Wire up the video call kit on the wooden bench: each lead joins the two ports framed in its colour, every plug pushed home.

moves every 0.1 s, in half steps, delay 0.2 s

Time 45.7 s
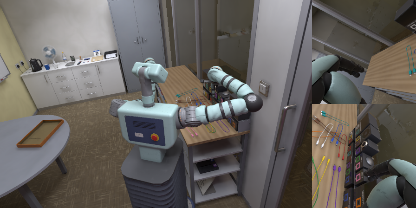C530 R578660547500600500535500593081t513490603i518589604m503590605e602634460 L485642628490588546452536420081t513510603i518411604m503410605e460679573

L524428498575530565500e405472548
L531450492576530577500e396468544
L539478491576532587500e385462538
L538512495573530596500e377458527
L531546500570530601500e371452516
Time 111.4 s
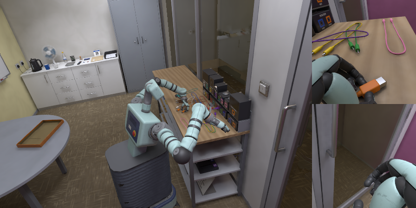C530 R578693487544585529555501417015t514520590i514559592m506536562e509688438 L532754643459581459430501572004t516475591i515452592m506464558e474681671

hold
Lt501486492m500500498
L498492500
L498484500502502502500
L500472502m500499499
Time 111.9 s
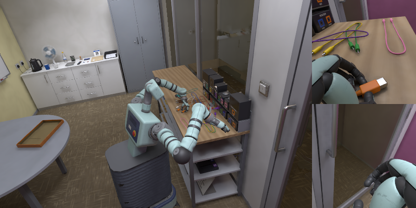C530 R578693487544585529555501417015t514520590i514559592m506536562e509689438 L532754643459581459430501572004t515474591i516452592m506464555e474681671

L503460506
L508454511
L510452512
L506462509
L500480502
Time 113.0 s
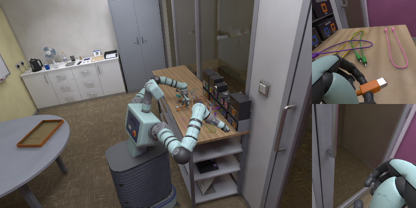C530 R578693487544585529555501417015t514520590i514559592m506536562e509689438 L534742645458582460431499572005t515474591i516452592m506463553e473676670

L549512448500472500500t501484491i503516487
L563514445500466498500t502481488i504519484
L574510460500462498500t503478486i505521482
L579508479500462498500t503475483i506523478
L574514492500468498500t503473480i507525475
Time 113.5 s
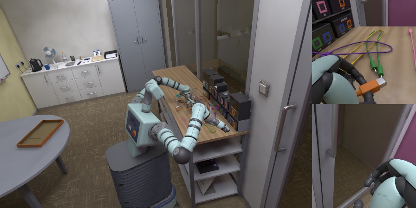C530 R578693487544585529555501416015t514520590i514559592m506536562e509688438 L548745634468581451416499554005t516474591i515452592m506463553e478676666

L559520499500476498500t504471476i508527472
L533524500500484498500
L508526500
L498520500t503473478i508527473m500499499
L498512500t502476482i507525477m500499498
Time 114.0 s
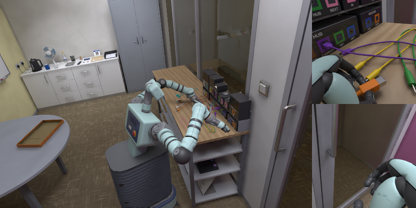C530 R579693487544585529555501416015t514520590i514559592m506536562e509688438 L564751632480581445406499534004t516473591i515451592m506463553e486682660

Lt501480486i506523481
L496500501t501484489i505520485m500499498
Lt500488492i504516488m500500499
Lm500500501
Lt500490496i503513492
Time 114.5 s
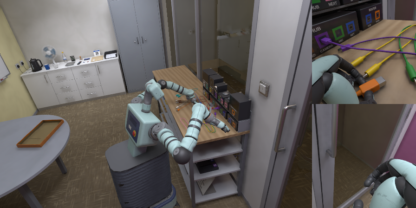C530 R578693487544585529555501416015t514520590i514559592m506536562e509689438 L564754631480581445406500534005t516473591i515451592m506461551e487684661

Lt500496498i501505498m500499500
L498496500t500499500i500499500m500500499
Lt500501500i499498500
L496496501t500501500i499497500
Lt501502500i500498500
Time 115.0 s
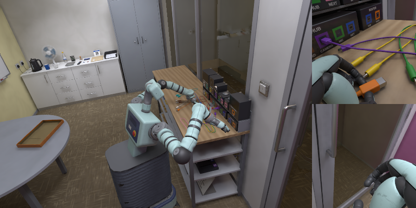C530 R578693487544585529555501416015t514520590i514559592m506536562e509689438 L564754632480581445406500534007t516475591i515450593m506461551e487684661

Lt500504499i500494499m500501503
Lt499505499i499494499m500500505
Lt498502500m500502507
Lt499500500m500500505
Lm500500505
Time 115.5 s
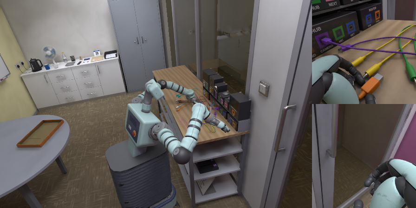C530 R578693487544585529555501417015t514520590i514559592m506536562e509689438 L564754632480581445406500534014t515480590i514443592m506462554e487684661

L498496500m500500504
L498494500i500501500m500501504
L496492501
L496488501
L496478501
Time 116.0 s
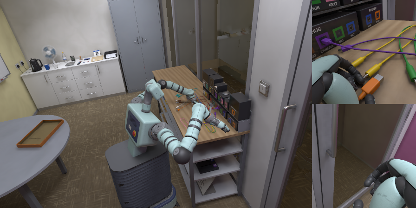C530 R578693487544585529555501416015t514520590i514559592m506536562e509689438 L564753632480581445406500534014t515479590i514443592m506463562e487684661

L498466502
L500452508
L499446518500496500500
L490458543500478500500
L478476567500462500500
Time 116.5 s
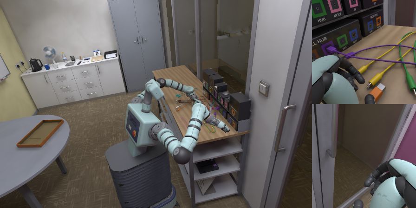C530 R578693487544585529555501416015t514520590i514559592m506536562e509689438 L564746633480581445406500534013t515479590i514443592m506464562e485680660

L469488583500458498500
L467496586500460498500
L476502566500466500500
L485504539500476502500
L491502518500486500500
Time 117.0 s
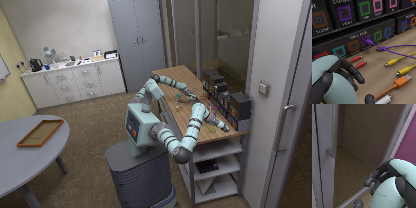C530 R578693487544585529555501417015t514520590i514559592m506536562e509689438 L559741652501581442400501500013t515479590i514443592m506464562e473672668

hold
L498496500502500500500
L498496498
L497498496
L500506488
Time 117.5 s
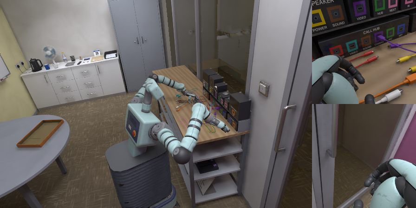C530 R578693487544585529555501416015t514520590i514559592m506536562e509689438 L558742656506581442400501491013t515479590i514443592m506464562e469671670

L501516475
L504524465500498500500
L505526460
L504528467
L501528475
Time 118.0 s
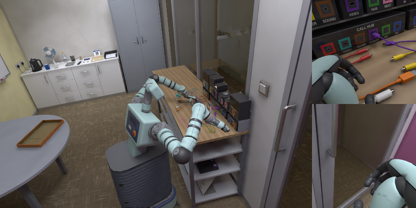C530 R578693487544585529555501416015t514520590i514559592m506536562e509688438 L559746650506582443400500490013t515479590i514443592m506464562e471672669

L499524486500500500500
L497518496
L498510498
L498504500
L498500500
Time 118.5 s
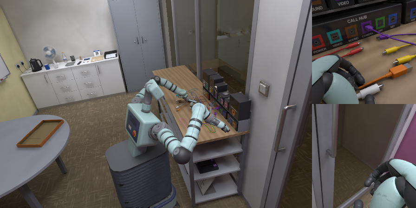C530 R578693487544585529555501417015t514520590i514559592m506536562e509689438 L560753645506582443400500490013t515479590i514443592m506464562e474676669

hold
hold
L496498501t500495500i501505500
hold
L494498499498500500500i500505500
Li500505500
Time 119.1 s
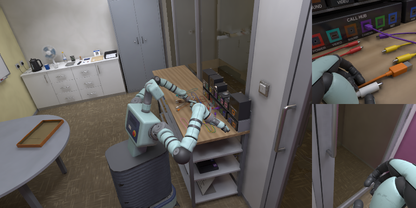C530 R578693487544585529555501416015t514520590i514559592m506536562e509688438 L560754645506582443400500490012t515478590i514444592m506464562e474677670

L496498501t500498500i501505500
Lt500503500i501505500
Li501506500
hold
Li501506499
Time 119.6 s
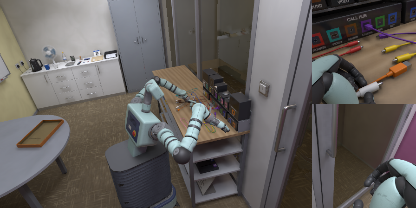C530 R578693487544585529555501416015t514520590i514559592m506536562e509688438 L559754645506581442400500490006t515476591i516451592m506464562e473677670

Li501506498
hold
Lt500494498i501506496
L498496498t501484494i502514490m500500498
L498488498t502477488i504520482m500500497
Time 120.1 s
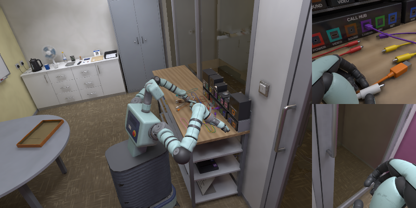C530 R578693487544585529555501417015t514520590i514559592m506536562e509688438 L559754645506581442400500490006t515478591i516455593m506464562e473677670

L496478501i504520483
L496464509t502483492i503516489m500500497
L496454513t502485493i503513491m500500497
L497450515t503482491i504515488
L497456515t503479487i504515486m500500497
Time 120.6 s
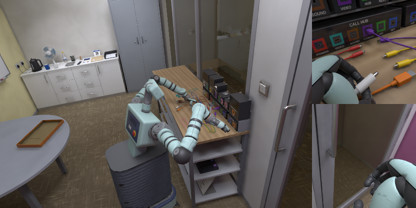C530 R578693487544585529555501416015t514520590i514559592m506536562e509689438 L559749646506581442400500490000t515470589i517462589m506463558e472674669

L498476509t503478485i504516484
Lm500500498
Lt503480487i504515486m500500498
Lt503483490i503512489m500500498
Lt502488493i502508492
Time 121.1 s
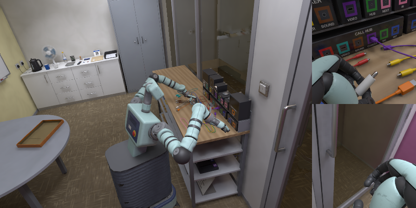C530 R578693487544585529555501416015t514520590i514559592m506536562e509688438 L559742649506581442400500490000t515468590i517461591m506463555e471669668

L496496509t502492494i502505494
L494494523t500501498i500495499m500499503
L494494534t499510500i498484501m499501508
L495496536t499513502i498481502
L495496525i498486502m500500504
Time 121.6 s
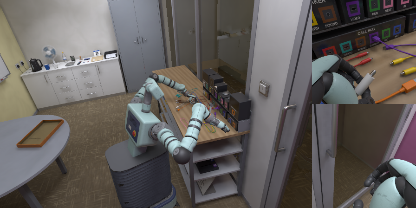C530 R578693487544585529555501417015t514520590i514559592m506536562e509689438 L559742652505581442400500490000t515468589i516457589m506463555e470670668

Lt500505501i499494501m500499503
Li500499500
hold
Lt500499500i500501500
hold
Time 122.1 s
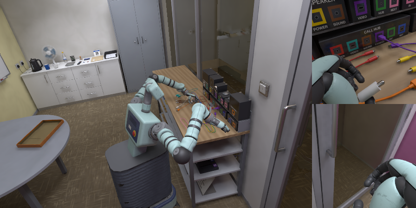C530 R578693487544585529555501417015t514520590i514559592m506536562e509689438 L558742656506581442400500490015t514480591i514441592m505463562e469671670

Li500501500
hold
L498496500
L498476500
L496448501
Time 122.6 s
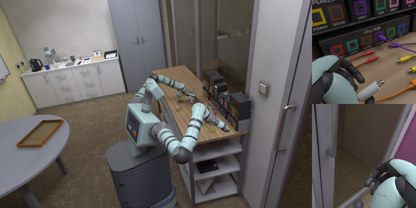C530 R578693487544585529555501416015t514520590i514559592m506536562e509689438 L558742656506581442400500490014t514479591i514442592m505463562e469671670

L487438494497486496500
L477442488493468495500
L469462486490456492500
L464486484490452490500
L462500483497450496500
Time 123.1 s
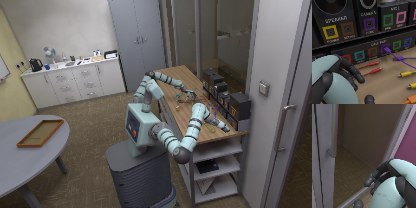C530 R578693487544585529555501416015t514520590i514559592m506536562e509689438 L556729655518579441404502474014t514479591i514442592m505463562e463662668

L460502481507448505500e471480497
L459500477517452515500e492466477
L461502479523458526500e515454459
L468502484519466527500e525462459
L478500490514476520500e521476472
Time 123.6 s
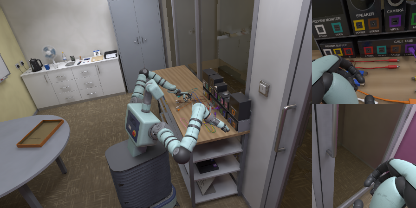C530 R578693488544585529555500416015t514520590i514559592m506536562e509688438 L547729650539581457423503436014t514479591i514442592m505463562e450656669

L487500496508488511500e517488483
L494498499e509496492
L496496501500500502500e506500497
hold
hold
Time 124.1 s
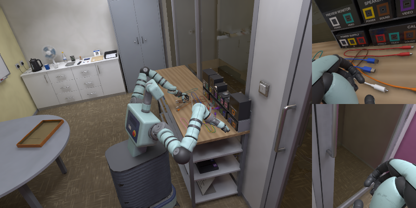C530 R578693487544585529555501417015t514520590i514559592m506536562e509688438 L542730648533590473436501423014t514479591i514442592m505463562e454650663

L498498500
hold
L500498500
L500500500
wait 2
L498496500
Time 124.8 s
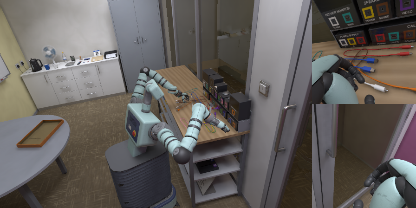C530 R578693487544585529555501416015t514520590i514559592m506536562e509688438 L542731648533591473436500423014t514479591i514442592m505463562e454650663

B500505496
B501517487
B502530477
B503542468
B504551461
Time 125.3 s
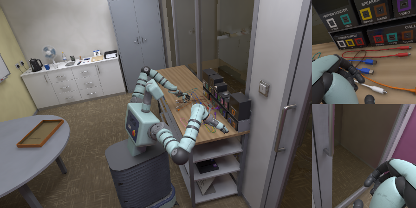C530 R575694486544585529553501415015t514520590i514559592m506536562e506688440 L544730648532591473434501425014t514479591i514442592m505463562e455650665

B505557455
B506560453
B506560454
B505556457
B504549462
